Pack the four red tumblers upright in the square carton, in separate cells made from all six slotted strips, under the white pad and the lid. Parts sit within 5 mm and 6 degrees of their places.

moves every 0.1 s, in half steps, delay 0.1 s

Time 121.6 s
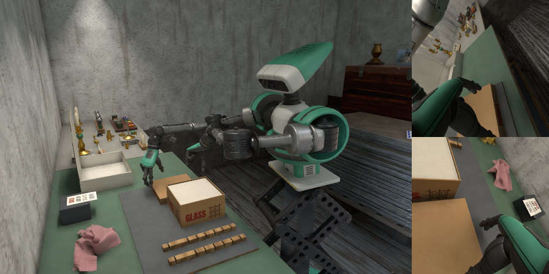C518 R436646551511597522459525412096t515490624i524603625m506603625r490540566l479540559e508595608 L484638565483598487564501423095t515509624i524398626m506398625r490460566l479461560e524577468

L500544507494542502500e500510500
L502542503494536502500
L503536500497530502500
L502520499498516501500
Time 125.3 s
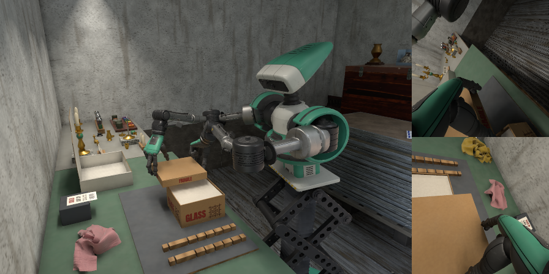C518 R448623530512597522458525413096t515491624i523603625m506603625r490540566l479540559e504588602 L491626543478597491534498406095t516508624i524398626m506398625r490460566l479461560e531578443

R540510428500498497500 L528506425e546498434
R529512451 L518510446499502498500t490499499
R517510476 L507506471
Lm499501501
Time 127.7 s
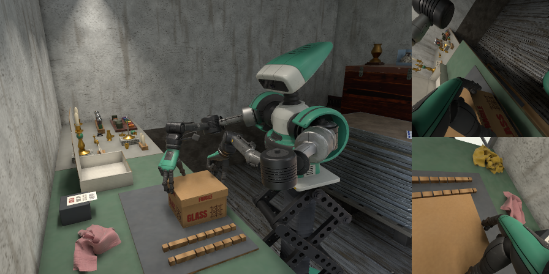C518 R467631507516597520459525412096t515491624i524603625m506603625r490540566l479540559e503593594 L510633521483598488535495406091t515504625i524398626m506398625r490460566l479461560e548580422

R503522500 L493524500502502506500t491498499
R503526500 L493524497
R506522501 L495520496e502502499
R506516501 L495516496
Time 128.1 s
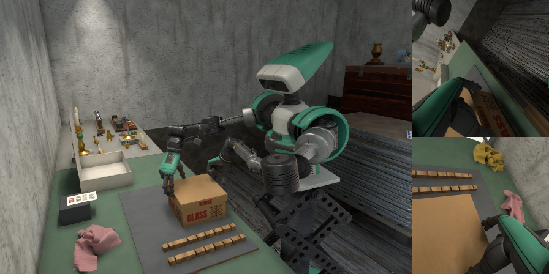C518 R467635507513597521458525413096t515491624i524602625m506603625r490540566l479540559e504595594 L510638521479597490535497406091t515504624i524398626m506398625r490460566l479461560e549583421

R506510501 Lm500501500
L495506496
hold
Lm499500500
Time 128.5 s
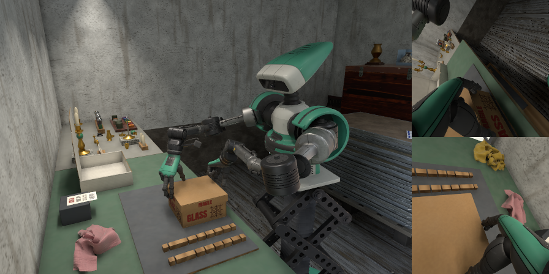C518 R467637507513597521458524413096t515491624i524603625m506603625r490540566l479540559e504596595 L510640521479597490535497406090t515504624i524398626m507399625r490460566l479461560e549583421

Lt492499500
hold
Lt492499499m499499500
hold
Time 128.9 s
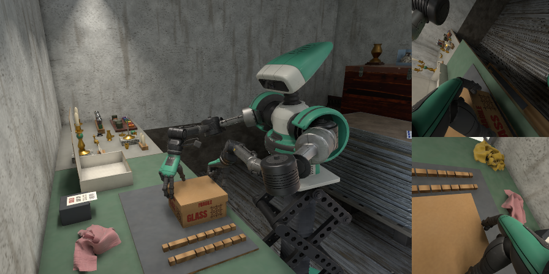C518 R467637507513597521458524412096t515491624i524603625m506603625r490540566l479540559e504596595 L510640521479597490535497406090t515503625i524398626m507399625r490460566l479461560e549583421

hold
R498504497 L503500500
R491502494 L511496505
R486486490i502493502 L517478510
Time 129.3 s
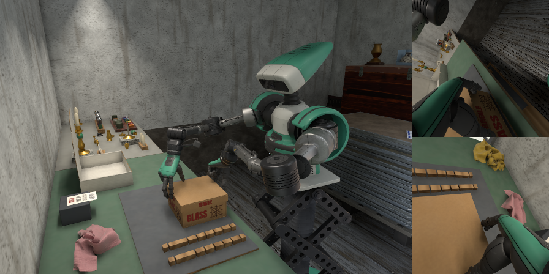C518 R466637507513597521458524412096t515491624i525600626m506603625r490540566l479540559e504596594 L511641521479597489535497406090t513503624i524398626m506398625r490460566l479461560e549583421

R483466490i500496501 L522456511t496500500
R482438491i499502500 L530436515t502502501
R485420493i498507498 L538420520t506505501m501500500
R487408495501500502500i498507498 L545410522t507504500e484454511
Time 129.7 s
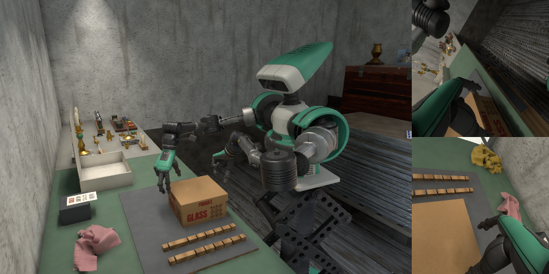C518 R463630505513597522459525412094t515491624i526595627m506603625r490540566l479540559e503592590 L515632523478597490534498406090t508504624i524398626m506398625r490460566l479461560e548580422

R488406494 L546410524e481450515
R489420495 L541426520t502501500e484456516
R492440496 L530444515e490464510
R496468498i500504499 L516470509
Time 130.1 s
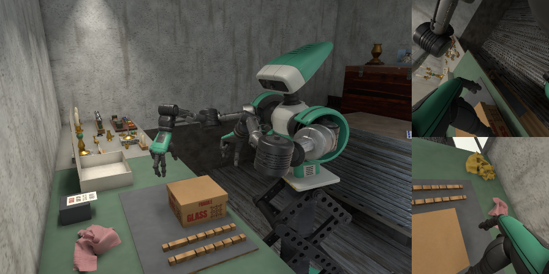C518 R460610504512597522459525412095t515491624i524599627m506603625r490540566l479540559e501583585 L525613528478597489534497406095t515508624i524398626m507398625r490460566l479461560e544571425

L504490502
R500500500
hold
hold
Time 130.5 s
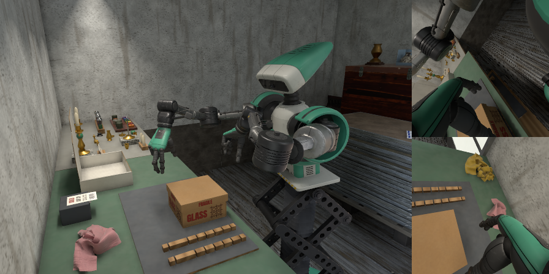C518 R459608504513597522459525412096t515491624i524602626m506603625r490540566l479540559e500581584 L526610529479597489534497406095t515508624i524398626m507398625r490460566l479461560e544568426

hold
hold
hold
hold
